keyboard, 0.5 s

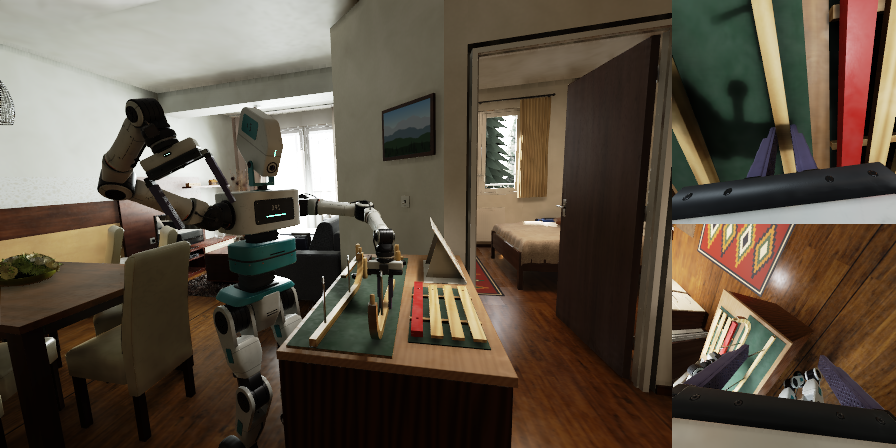R -326 58 756, 41 91 8, -90 41 -15, 128. L 164 472 1108, -4 99 -14, 96 0 -26, 24. Base. Camera 504, -1 14 99, 100 5 0

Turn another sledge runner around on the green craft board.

L> a1 r11 z16
